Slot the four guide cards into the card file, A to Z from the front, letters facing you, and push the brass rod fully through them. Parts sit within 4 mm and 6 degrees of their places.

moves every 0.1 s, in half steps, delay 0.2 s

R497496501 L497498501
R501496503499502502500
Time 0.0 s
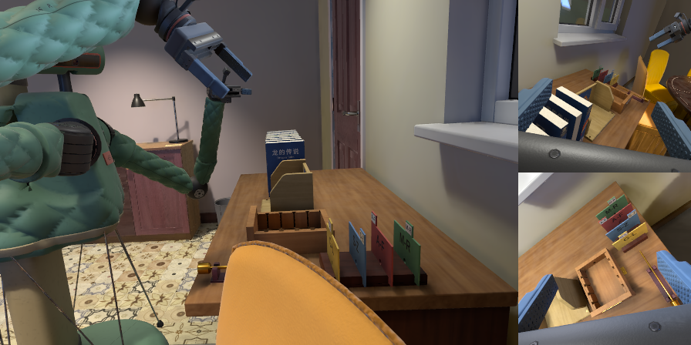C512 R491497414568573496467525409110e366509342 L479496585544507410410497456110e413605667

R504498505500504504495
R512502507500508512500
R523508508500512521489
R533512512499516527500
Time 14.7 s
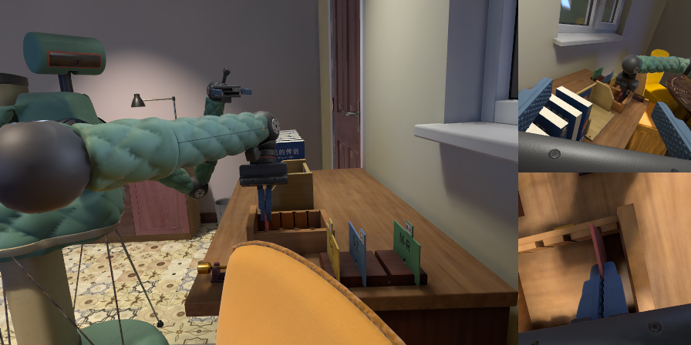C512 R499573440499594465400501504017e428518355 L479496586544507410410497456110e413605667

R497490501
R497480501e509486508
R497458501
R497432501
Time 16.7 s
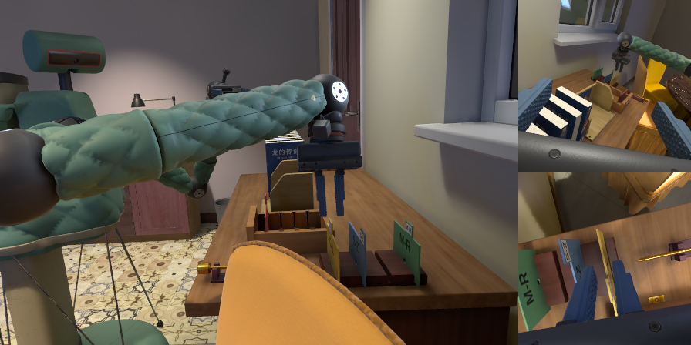C512 R530557398498595469400500505019e421520352 L478496586544507410410497456110e413605667

R497506501
R499518502
R499538502
R499552502
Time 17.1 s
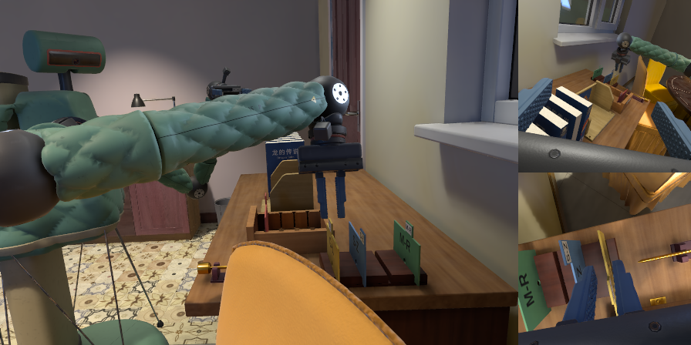C512 R530560398498595469400500505019e421521352 L478496585544507410410497456110e413605667

R497556501499498497500
R497546501
R496530502
R499516502
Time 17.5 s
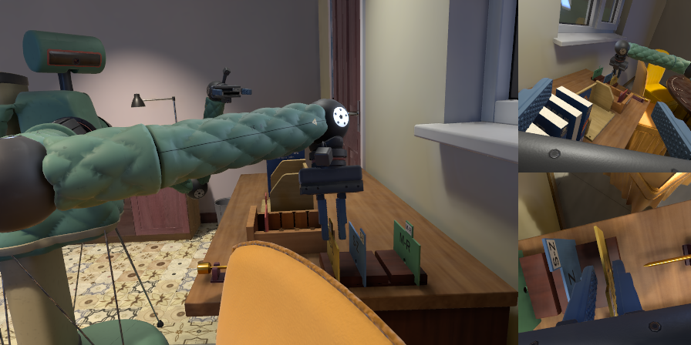C512 R530571398499595469400501504019e420523351 L479496585544507410410497456110e413605667

R499506502
hold
hold
R497496501500500500481
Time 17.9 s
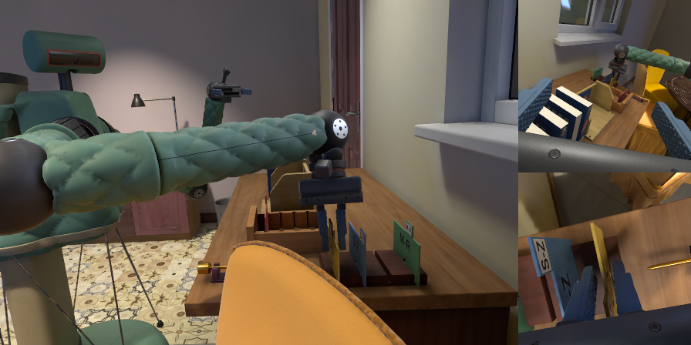C512 R530574398500595469400501504019e420523351 L479496586544507410410497456110e413605667

hold
hold
hold
hold
hold
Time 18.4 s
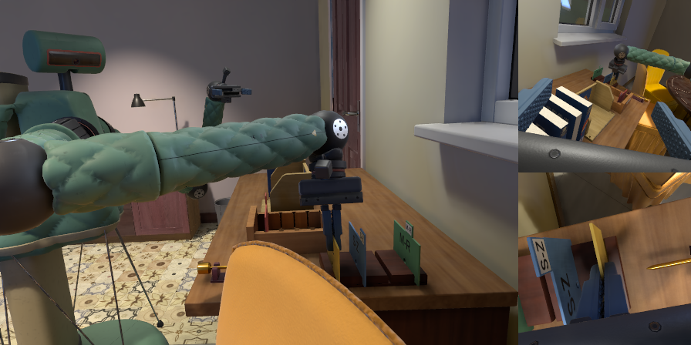C512 R530574398499595469400500504002e420523351 L479496585544507410410497456110e413605667

R499482502
R498464503
R494438506
R488418516
R474420545
R460436574
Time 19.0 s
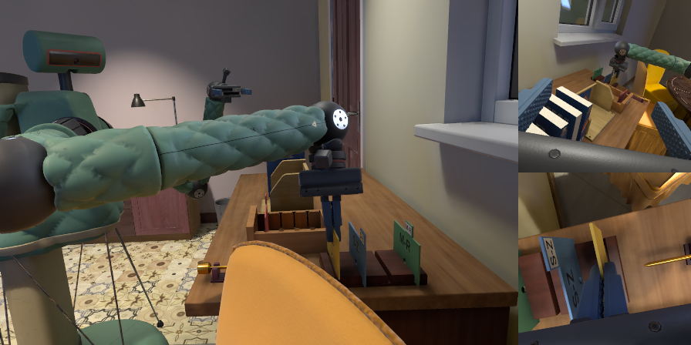C512 R529563399500595469400501504002e421522352 L479496585544507410410497456110e413605667

R450460591e524472514 Le504502498
R448480599
R442490610
R440494609
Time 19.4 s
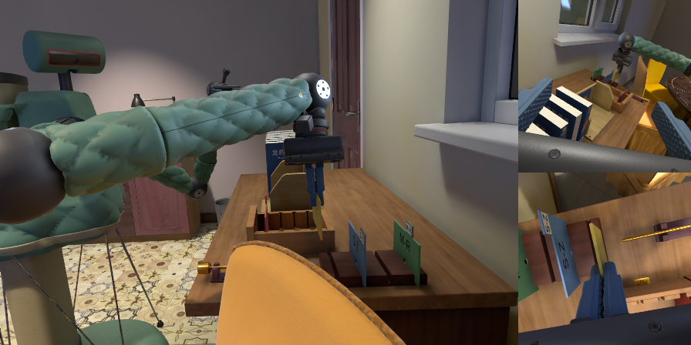C512 R522555412500595469400501504002e424518353 L478496586544507410410497456110e413605667

R448506595
R454512584e535470523
R468516560e530478520
R480514535
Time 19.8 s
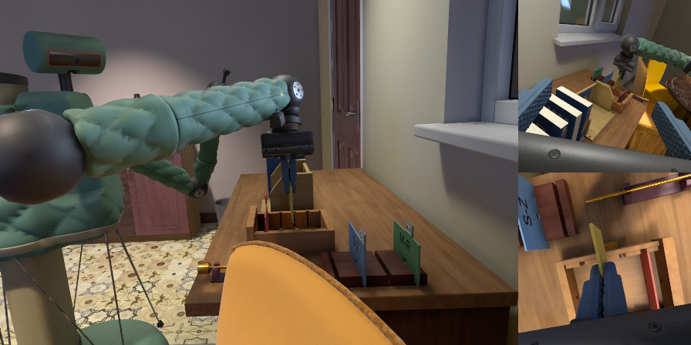C512 R511555434500595468400501504002e430513356 L479496586544507410410497456110e413605667

R490510513
hold
hold
hold
